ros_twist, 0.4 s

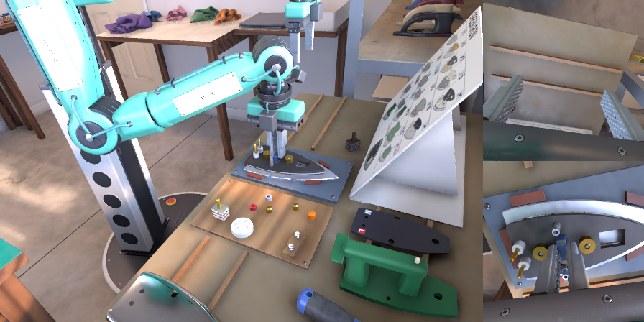R 465 -204 847, 0 0 -100, 94 -35 0, 9. L 515 44 987, -1 0 -100, 33 94 0, 91. Base. Camera 528 -794 1254, -20 79 -58, 98 17 -11

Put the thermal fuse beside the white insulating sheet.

right_twist: {linear: {x: -0.001, y: -0.001, z: -0.009}, angular: {x: 0.00, y: 0.00, z: 0.00}}
right_gripper: {position: 0.008}
left_twist: {linear: {x: 0.000, y: 0.000, z: 0.000}, angular: {x: 0.00, y: 0.00, z: 0.00}}
left_gripper: {position: 0.091}
cmd_vel: {linear: {x: 0.000, y: 0.000}, angular: {z: 0.000}}
